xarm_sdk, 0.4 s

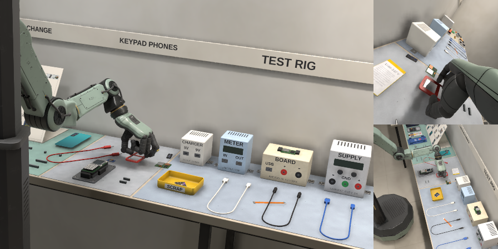R 562 -359 28, 0 -1 -100, -36 -93 1, 25, tips 22 25 129, 22 86 131, 8 52 86, -13 49 76. Camera -1271 -415 746, 95 -5 -30, -3 -100 7
arm.set_servo_cartesian([562.0, -358.8, 27.6, 179.2, -0.1, -20.9])
arm.set_gripper_position(183)
arm.move_thumb(22.5, 25.3, 129.1)
arm.move_index(22.2, 86.0, 131.3)
arm.move_middle(8.0, 52.3, 86.1)
arm.move_ring(-13.4, 48.9, 76.5)

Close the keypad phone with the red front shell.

arm.set_servo_cartesian([513.8, -288.5, 45.3, 179.2, -0.1, -20.4])
arm.set_gripper_position(75)
arm.move_thumb(22.5, 31.7, 127.1)
arm.move_index(23.5, 78.0, 128.2)
arm.move_middle(8.0, 52.3, 84.2)
arm.move_ring(-13.3, 48.7, 75.7)
